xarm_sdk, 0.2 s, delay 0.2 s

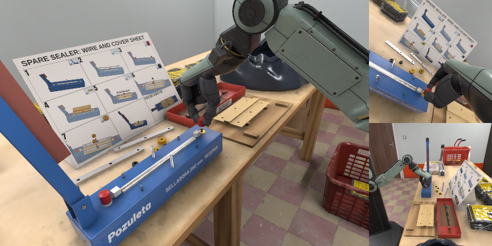R 227 518 103, 0 0 -100, 50 87 0, 3, tips 19 41 148, 21 71 149, 8 55 76, -14 52 67. Base. Camera -239 406 352, 83 28 -48, 27 -96 -9
arm.set_servo_cartesian([226.9, 517.9, 102.6, 180.0, 0.0, 150.2])
arm.set_gripper_position(19)
arm.move_thumb(19.3, 40.9, 147.8)
arm.move_index(21.4, 70.6, 149.4)
arm.move_middle(8.5, 54.5, 75.6)
arm.move_ring(-13.8, 51.8, 67.0)
base.move(0.0, 0.0, 0.0)

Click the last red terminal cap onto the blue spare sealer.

arm.set_servo_cartesian([225.7, 518.9, 94.6, 180.0, 0.0, 149.7])
arm.set_gripper_position(0)
arm.move_thumb(25.8, 75.1, 132.6)
arm.move_index(28.4, 37.7, 133.4)
arm.move_middle(8.4, 54.5, 75.4)
arm.move_ring(-13.8, 51.8, 66.9)
base.move(0.1, -0.1, 0.0)
